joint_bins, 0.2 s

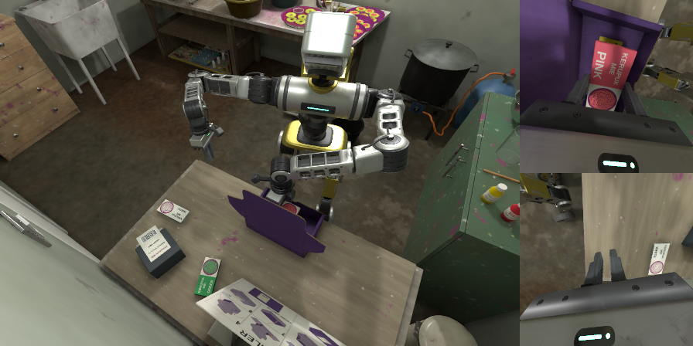R joints 123 108 -109 134 -85 95 -63, 274 -373 180, 14 14 -98, 99 0 14, 14. L joints 105 1 -106 85 -73 77 -27, 408 -64 153, 0 0 -100, -96 28 0, 56. Torso joints 436. Base. Camera 866 27 969, -57 -19 -80, -26 96 -5

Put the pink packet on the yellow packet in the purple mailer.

128 129 128 128 128 128 127 32 125 125 126 127 126 126 129 127 128 128 128 128
